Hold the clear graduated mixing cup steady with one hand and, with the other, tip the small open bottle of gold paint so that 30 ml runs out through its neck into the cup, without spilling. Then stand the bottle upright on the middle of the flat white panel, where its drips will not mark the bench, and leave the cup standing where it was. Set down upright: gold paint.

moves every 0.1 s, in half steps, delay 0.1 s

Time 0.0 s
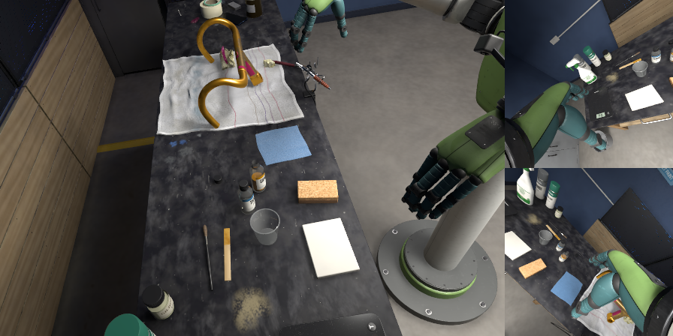C549 R528611442499600500406499465096t515488623i521606624m504606625r487607622l472604602e569608522 L560616332501600500593499536096t515512623i521394624m504394625r487393622l472396602e643620313

hold
R494510498496502500500t500506501i500494501m500494500r500494500l500496502 L492508504502500502500
R486526496490504502500t500511501i500489501m500488500r500488500l500491504 L480522510504498504500
R482536494484508502500t500511501i500488501m500488500r500488500 L472534511510494508500
R482538494478512504500t500506500i500495500m500490500r500490500 L472536511516490512500
R482538496472516503500t500505500i500496500m500495500r500495500l501496502 L472536509520488516500
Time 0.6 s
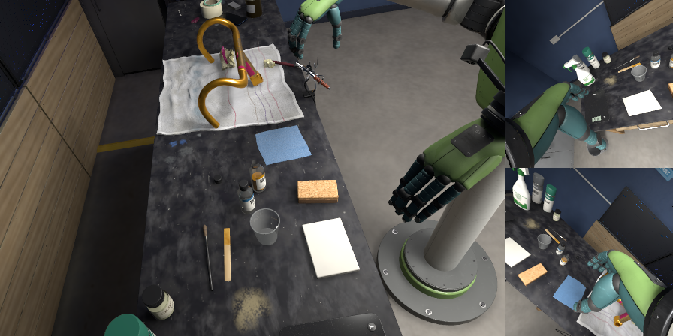C549 R525617441498600491405496469080t515499624i521594626m504595625r488595622l472596606e569612524 L555621334496600505592502538096t515512623i521394624m504394625r487393622l472396602e642623313

R482538498470516503500t500509501i500496500m500498500 L470536513520488518500
R478540498468516505500t501528499i500486500m500494500 L468540515520488520500
R478542496468516505500t500505500i500498500m500498500l500499501 L466542513522488520500
R478546494468518503500t500493499i500503500m500501500 L462546515522488518500
R476550493470518503500m500503500 L458548517522488518500
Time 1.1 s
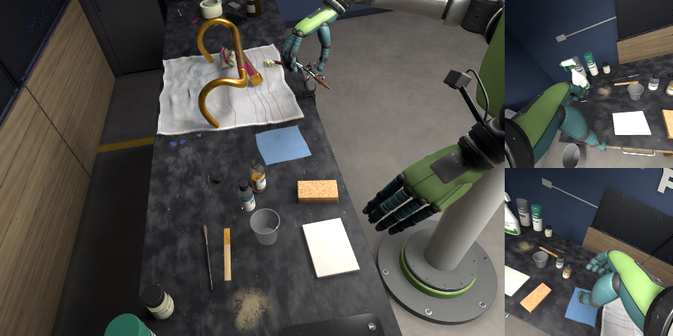C549 R519627439491593464402485486056t515515625i521586626m504588625r488591622l472593608e570624533 L546632338477595522586509550096t515512623i521394624m504394625r487393622l472396602e644634311

R474554493470516505500e511544526 L456550519522488518500
R474554491470516505500 L456552519522488518500
R472554493468516503500 L456554521520488518500
R472558491468516503500 L454556521520486520500e498542508
R472560491468516505500 L452556521522486520500
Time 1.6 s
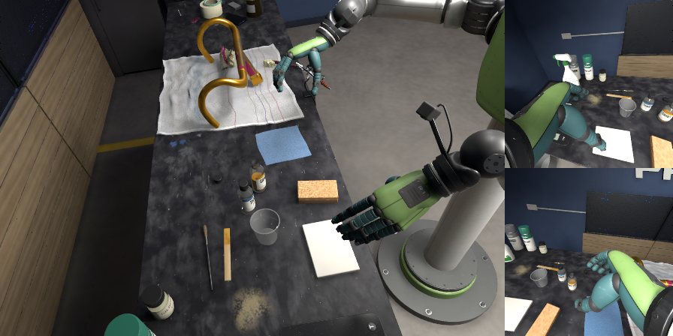C549 R511641436480578441402480507072t515503624i521591626m504591625r488591622l473592608e572637539 L533645344459584536578512561096t515512623i521394624m504394625r487393622l472396602e644646312

R472560489470518505500 L452558521522488518500
R470560489470518503500 L452560521522488518500
R472560489468516503500 L454556521520488518500
R472558489468516505500e510560490 L456554519520488518500
R474558487470516505500 L456554521522486518500
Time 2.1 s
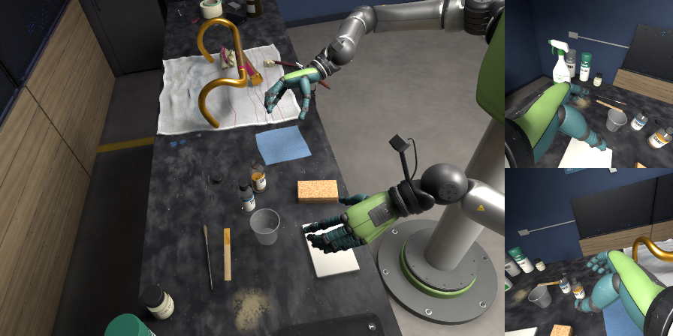C549 R503656433467557425406481527072t515503624i521591626m504591625r488591622l473592608e575653539 L519660350441567545568512572096t515512623i521394624m504394625r487393622l472396602e641659317

R474556487470518505500 L458556519522486518500
R476554487468518505500 L462552519520488520500
R478552488468518503500 L466550517520488520500
R480548488468516503500e519568462 L468546515522486518500
R482546488468516505500e521568458 L472544513522486518500
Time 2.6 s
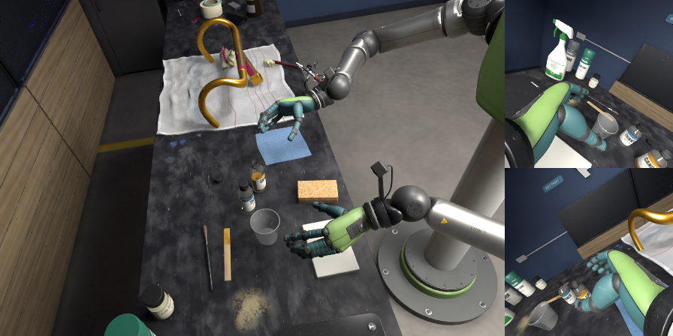C549 R496670429453532418412489546072t515503624i521591626m504591625r488591622l473592608e579671532 L508673356425545548557508582096t515512623i521394624m504394625r487393622l472396602e638675328

R484544486470518505500e529576449 L476542513520488520500
R484544484472516505500e537582437 L478540512520488518500
R484542484476514503500e541578433 L480538510518490514500
R486542486482510502500e539564437 L482536510512492510500
R488538486490506502500e533548445 L484534510508494508500
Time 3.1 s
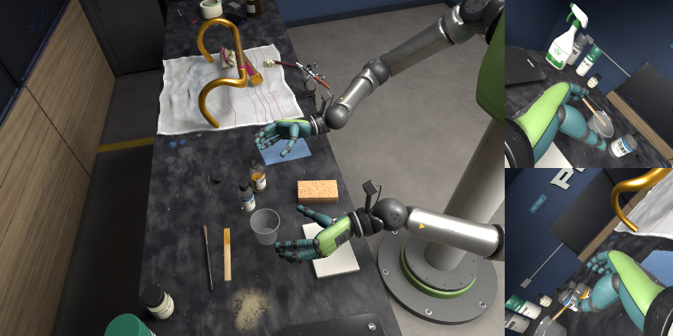C549 R491681425441510420419499559072t515503624i521591626m504591625r488591622l473592608e587691517 L501684359415525546548501588096t515512623i521394624m504394625r487393622l472396602e636690343

R492526490e521528464 L490522508
L496510504502498502500
hold
R500500500
Rt500502500i500501500m500499500l500499500 Lm500501500r500501500
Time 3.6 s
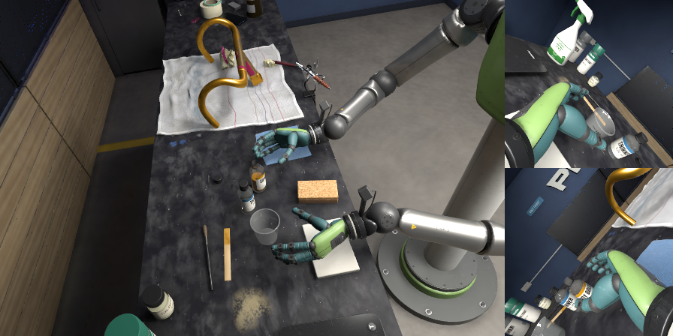C549 R490686423440507421420500560072t515503624i521591626m504591625r488591622l473592608e592698510 L499687360413521545546500589096t515512623i521394624m504394625r487393622l472396602e635694350

R494504492t500507500i500496500m500495500r500495500l500495501e504506484 L494506504t500496501i500505501m500505500r500505500l500503502
R484512484i500496500l500495501e509514462 L482518514
R479518474t500506500m500495500r500495500l499498500e509514446 L470526519t500496501i500505501m500505500r500505500l500503502
R475518467t500505500i500496500m500495500r500495500l499502499e507510438 L463526525t500493500i500506500m500505500r500505500l500504502
R475514465t500505500m500495500r500495500l499503498e501504440 L461522525t500494500m500505500r500505500
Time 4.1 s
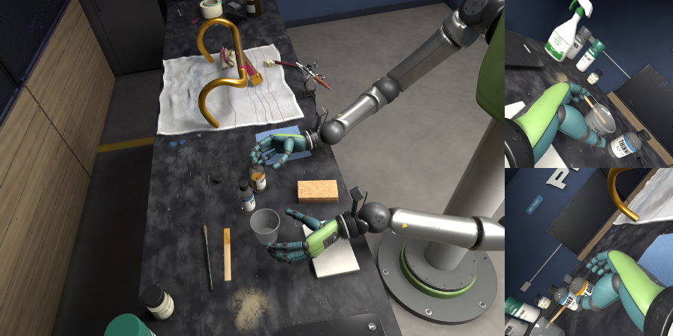C549 R486688419440507420420500560061t515510624i521587626m504585625r488586622l473582611e593700503 L495691363413521545546500589093t515508624i521400625m504399625r488399622l472399604e632695354

R479508472t500504500i500496500m500495500r500495500l499504498e495496456 L466516521t500495500i500504500m500505500r500505500l500503501
R482504478t500504500i500496500m500495500r500495500l499503498e493492470 L474508517t500495500i500505500m500505500r500505500
R486502484t500504500i500496500m500495500r500495500l499508498e492492478 L480504512t500494500i500505500m500505500r500505500
R492502490t500504500i500495500m500495500r500495500e496496488 L488504506m500505500r500505500l500504502
Rt500504500i500495500m500495500r500495500e498498496 Lt500495500i500505500m500505500r500505500l501509504
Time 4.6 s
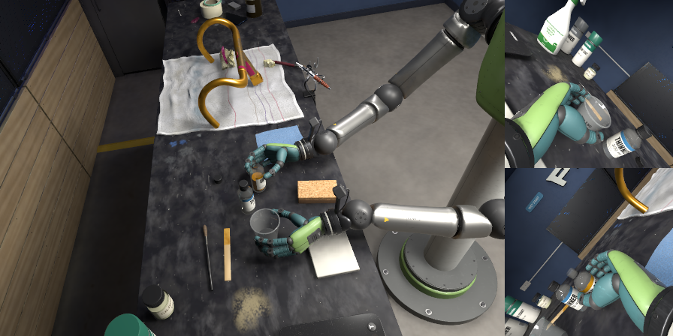C549 R481690412440507420420500560047t515516624i521581626m504577625r488578622l473586610e592699491 L487695368413521545546500589075t515498624i521409625m504407625r488407622l472403606e625692363

Ri500495500m500495500r500495500 Lt500495500i500505500m500505500r500505500l501514503
Rt500503500i500494500m500495500r500495500 L500498500t500495500i500505500m500505500r500505500l501510502
Rt500503500i500494500m500495500r500495500 Lt500495500i500505500m500505500r500505500l500505500
Rt500499500i500494500m500500499r500495500 Lt499500500i500501500m500505500r500505500l500504500
Ri500494500m500501500r500501500 Lm500505500r500505500
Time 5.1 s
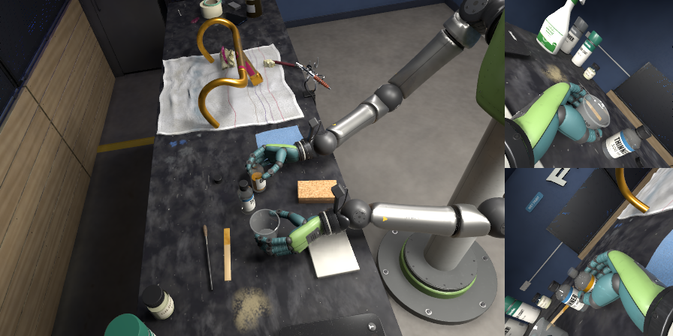C549 R481690412440507421420500560038t515518624i521572626m504571626r488571622l472590609e592699491 L487694368413521545546500589063t515493624i521414625m504415625r488415622l473417609e624692364

R506486500i500493500r500501500 Lt500499500m499500500r500504500l500501500
R516466500t500506499i500498499m500498500r500499500 Lt501492500i500503500r500503500
R526454497510498500500t501511499i500498499m500496499 L500500500t501490500i500504500
R530454493522496498500t502516498i500496498m500495499r500498499 Lm501502500r500501500
R526458489530494497500i500494498r500497499e467470533 Lt500493500i500505500
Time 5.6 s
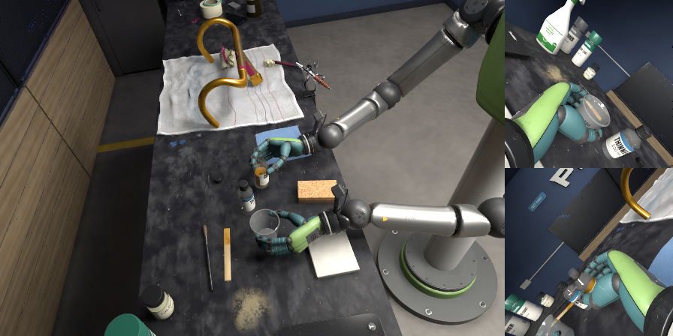C549 R485683412440511421420497560037t515518624i521570626m504571625r487571622l472590609e591699494 L487694368413521545546500589062t516492624i521415625m503415625r488418622l473418609e624692364

R522464486534494497500t501513498i500492498m500495499e463464527
R520468484536494497500t500513498r500498500e464462517 Lm500502500
R518470478536494497500e466460507 Li500504500
R515474476536492497500m500496499
R513476474536492497500
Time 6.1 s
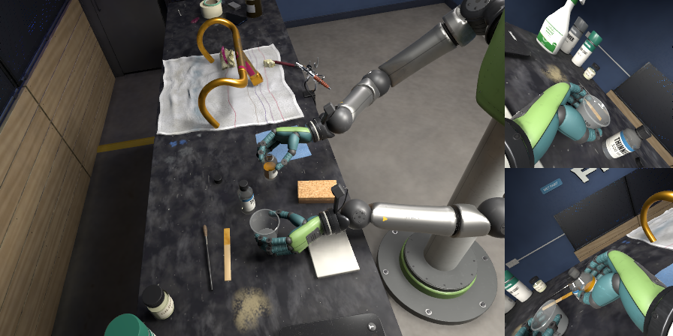C549 R491675407445538426417481552036t516519625i521570625m504570625r487570622l472590609e582689499 L487694368413521545546500589061t515492624i521415625m504416625r488418622l473418609e624692364

R509476472536494497500
R505478468536494497500
R499482468536494497500
R497486466534494497500
R493488466534494497500e475450463
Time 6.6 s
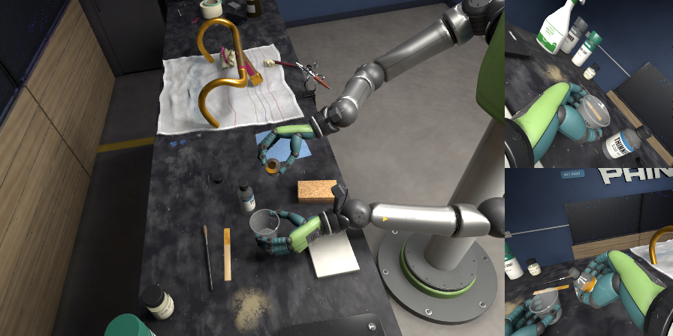C549 R492671400451563440413468538036t516519625i521570625m504570625r487570622l472590609e574678493 L487694368413521545546500589061t515492624i521415625m504416626r488418622l473418609e624692364

R489492468536494497500
R487496468536494497500
R487500466534494497500
R483500468536494497500
R483502472536494497500
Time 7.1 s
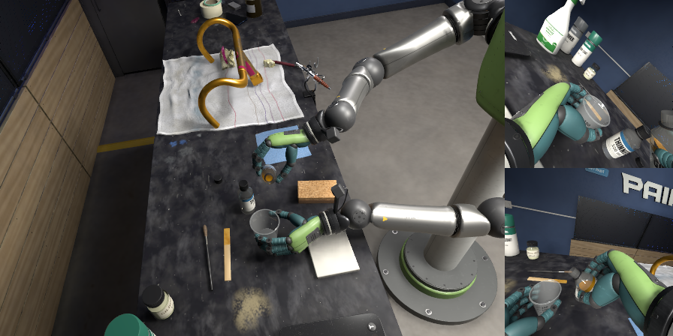C549 R489671392456581461410461522036t516519625i521570625m504570625r487570622l472590609e569666481 L487694368413521545546500589061t516492624i521415625m504416626r488418622l473418609e624692364

R485504472532494497500
R487508470528494499500
R490506478518496498500
R496502490t499514498
R498500500
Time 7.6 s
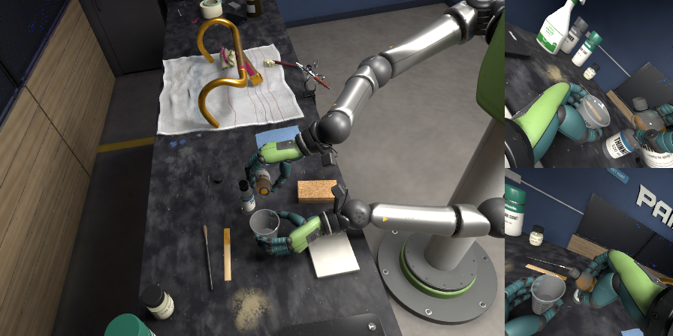C549 R486672385459589480409460508036t516519625i521570625m504570625r487570622l472590609e570656468 L487694368413521545546500589061t516492624i521415625m504416626r488418622l473418609e624692364

hold
hold
hold
hold
hold
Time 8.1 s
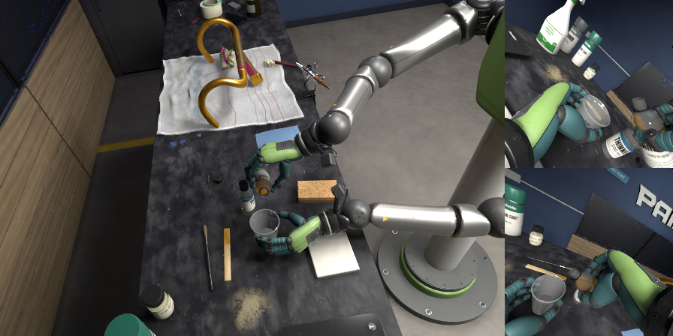C549 R486672385459589480409460508036t515519625i521570625m504570625r487570622l472590609e570656467 L487694368413521545546500589061t516492624i521415625m504416626r488418622l473418609e624692364

hold
hold
R498498484512504504500e503472474
R497496470522506508500e509452448
R501494474526504509500e511452448
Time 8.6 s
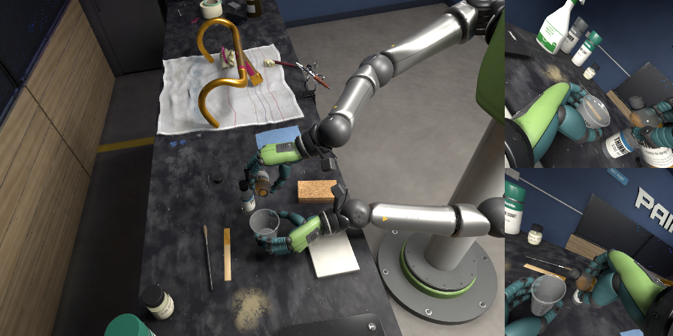C549 R485672383457589486410457507036t515519625i521570625m504570625r487570622l472590609e570653465 L487694368413521545546500589061t516492624i521415625m504416626r488418622l473418609e624692364

R500498492526502505500e509462464
R500500500522500502500e509468474
R500502496520500500500e509472476
R500502498516500500500e508480478
R500500498514500502500e508486482 Lt499493500m499501500
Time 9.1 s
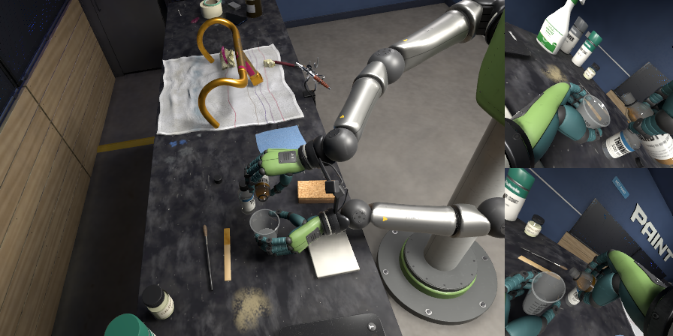C549 R485672382454589505411454499036t515519625i521570625m504570625r487570622l472590609e573643455 L487694368413521545546500589061t516492624i521415625m504416626r488418622l473418609e624692364

R500500498510500502500e506488486
R500500498506500500500e506490488
R502500498506500500500
R500500498506500500500
R500500498506500500500
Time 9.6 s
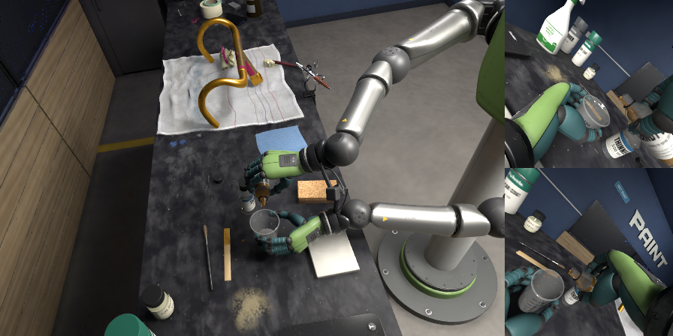C549 R485672382453587512412453495036t515519625i521570625m504570625r487570622l472590609e574640451 L487694368413521545546500589061t515492624i521415625m503416626r488418622l473418609e624692364

R500500498506500500500
R500500498508500500500
R500498500508500500500
R502498498506500502500
R500498498506500502500
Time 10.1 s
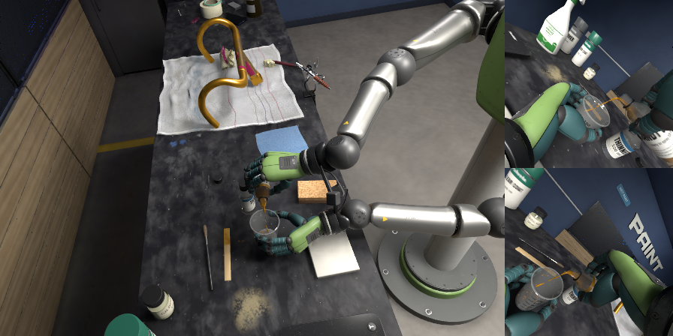C549 R485672381453586517412453493036t515519625i521570625m504570625r487570622l472590609e577640448 L487694368413521545546500589061t515492624i521415625m503416626r488418622l473418609e624692364

R500498498506500500500
R500496500506500500500
R502496498508500500500
hold
R500498498504500500500
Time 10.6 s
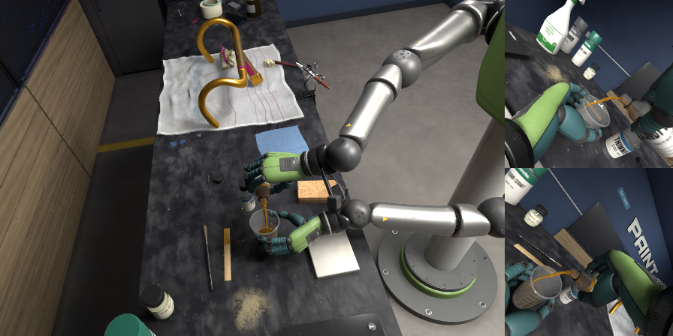C549 R486671381452585523412453490036t515519625i521570625m504570625r487570622l472590609e579639444 L487694368413521545546500589061t515492624i521415625m503416626r488418622l473418609e624692364

hold
hold
hold
hold
hold
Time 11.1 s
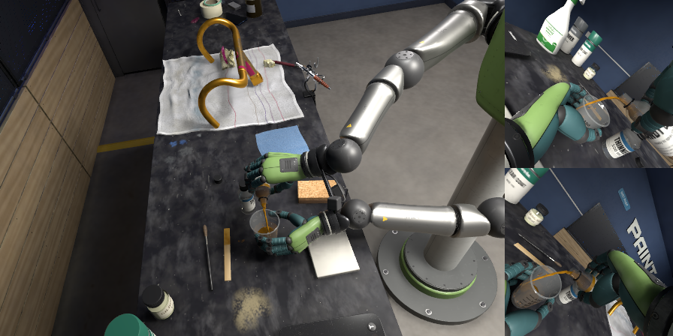C549 R485671381452585524412454489036t515519625i521570625m504570625r487570622l472590609e580639443 L487694368413521545546500589061t515492624i521415625m503416626r488418622l473418609e624692364

hold
hold
hold
hold
hold
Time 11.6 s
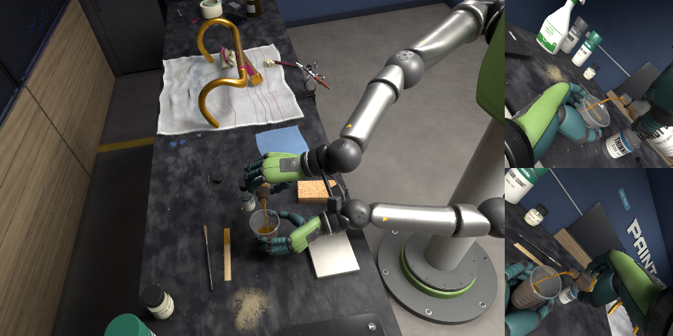C549 R485671381452585524412453489036t515519625i521570625m504570625r487570622l472590609e580639443 L487694368413521545546500589061t515492624i521415625m503416626r488418622l473418609e624692364

hold
hold
hold
hold
hold
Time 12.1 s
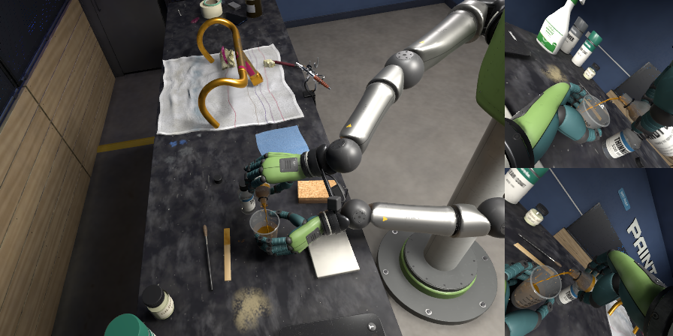C549 R485671381452585524412454489036t515519625i521570625m504570625r487570622l472590609e580639443 L487694368413521545546500589061t515492624i521415625m503416626r488418622l473418609e624692364

hold
hold
hold
hold
hold
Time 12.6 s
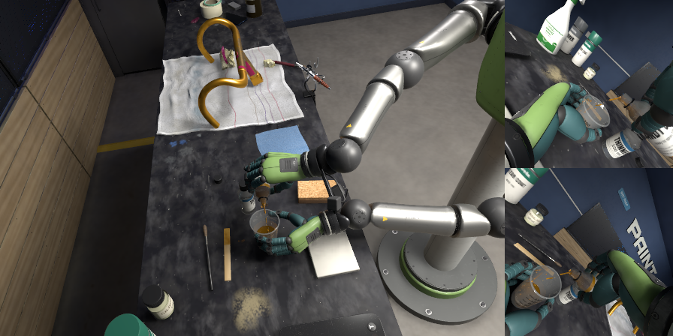C549 R485671381452585524412454489036t515519625i521570625m504570625r487570622l472590609e580639443 L487694368413521545546500589061t515492624i521415625m503416626r488418622l473418609e624692364

hold
hold
hold
R500504504488500500500
R500506506474500497500
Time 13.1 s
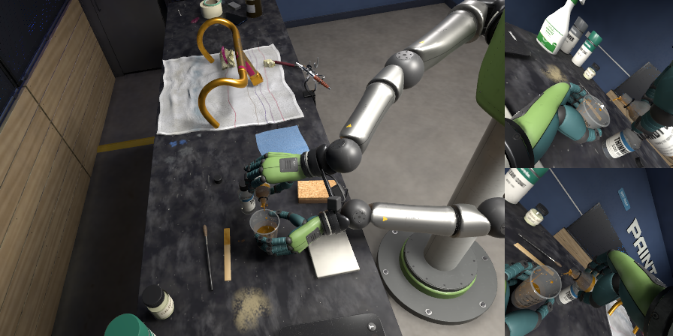C549 R486671381452585523412453489036t515519625i521570625m504570625r487570622l472590609e580639443 L487694368413521545546500589061t515492624i521415625m503416626r488418622l473418609e624692364

R498504510468500497500
R500500506470500497500
R500498504470500497500
R500496504472500497500e479500544
R500498504482500498500e485494528
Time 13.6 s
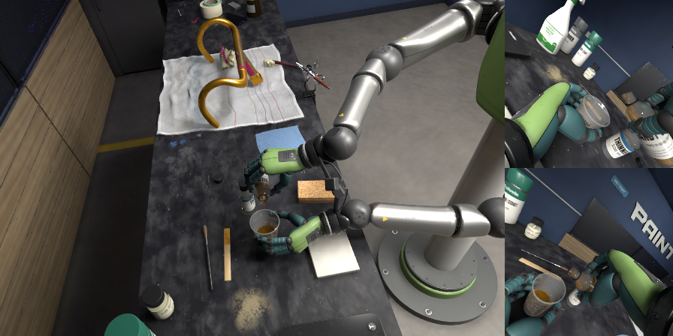C549 R485672382454589498411454503036t515519625i521570625m504570625r487570622l472590609e572642457 L487694368413521545546500589061t515492624i521415625m503416626r488418622l473418609e624692364

Lt501493500r501502500
hold
hold
hold
hold
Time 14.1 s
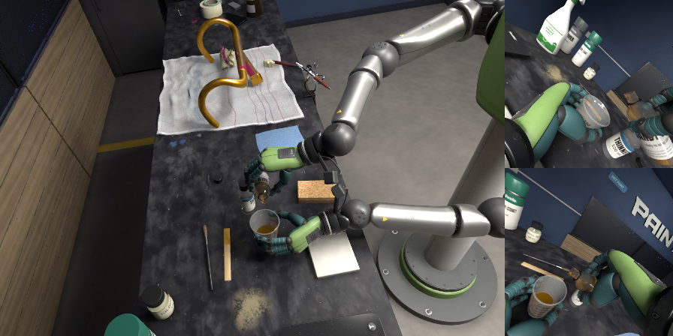C549 R485672382455589493411455505036t515519625i521570625m504570625r487570622l472590609e570641460 L487694368413521545546500589061t515492624i521415625m503416626r488418622l473418609e624692364

hold
hold
hold
R502496500498500500500 Lt500495500i500503500r500501500
R502492500 L502500498t500498500i500501500
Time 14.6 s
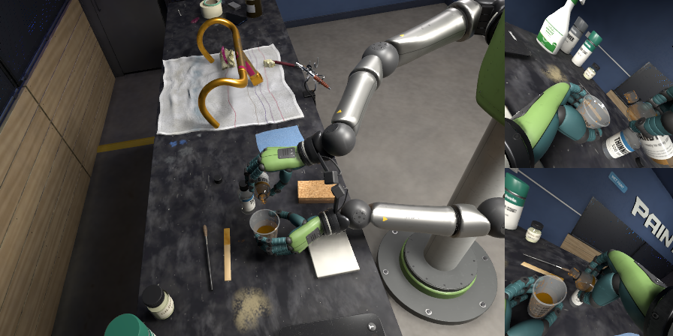C549 R485672382455589493411455505036t515519625i521570625m504570625r487570622l472590609e570641460 L487694368413521545546500589061t515492624i521415625m503416626r488418622l473418609e624692364

R504490500496500500500 Lt500501500i500499500m500499500r500499500
R506492500494500500500 L502500498t500501500i500498500m500498500r500498500l500498500
R510490502490500498500 L502500498t500502500i500498500m500497500r500497500l500497500
R516490500484498498500 L504500498t500502500i500497500m500497500r500497500l500497500
R526490497476498495500 L512498494t500505500i500495500m500493500r500493500l500493499
